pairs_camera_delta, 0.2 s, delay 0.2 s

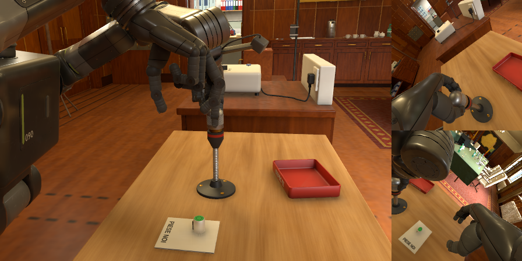R -19 -41 502, 2 95 30, 100 -2 -2, 50, tips 15 15 124, 24 79 125, 6 79 125, -10 40 66, -21 39 60. L 44 -28 760, 3 95 31, -7 31 -95, 29, tips 15 -24 124, 25 -68 125, 7 -69 126, -10 -43 56, -22 -42 51. Base. Camera 1187, -3 -95 -30

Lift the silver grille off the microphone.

R: position x=+0 y=+0 z=+0 grip=+1 thumb thumb_x=+0 thumb_y=+0 thumb_z=+0 index index_x=+0 index_y=+0 index_z=+0 middle middle_x=+0 middle_y=+0 middle_z=+0 ring ring_x=-1 ring_y=+0 ring_z=+0 little little_x=+0 little_y=-1 little_z=+0 | L: position x=-1 y=-14 z=-4 rotation rx=+0.0 ry=+0.2 rz=+0.2 grip=-15 thumb thumb_x=+3 thumb_y=-31 thumb_z=-11 index index_x=-3 index_y=+15 index_z=-4 middle middle_x=-1 middle_y=+15 middle_z=-6 ring ring_x=-1 ring_y=+0 ring_z=+0 little little_x=+1 little_y=+1 little_z=+1 | base forward=+0 left=+0 turn_left=+0.0
